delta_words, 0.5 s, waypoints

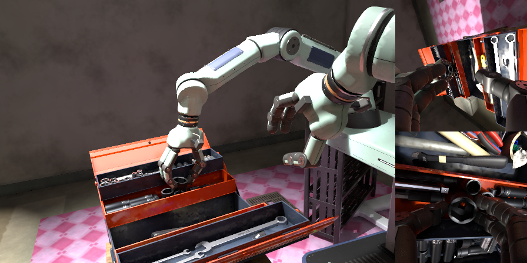R -90 453 905, -21 98 -6, -86 -21 -47, 39, tips 0 -31 176, 15 30 178, -15 31 178. L 159 240 616, -29 70 66, 10 70 -71, 48, tips 0 36 177, 15 -35 178, -15 -35 178. Camera 618, -3 31 95, 100 8 0

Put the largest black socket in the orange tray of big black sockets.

R right 3 down 4 away 1 tipnear 2 ccw 1 tipleft 3 close 15t500523492i500483496m500481495 L right 0 close 1t500500500i500501500m500501500
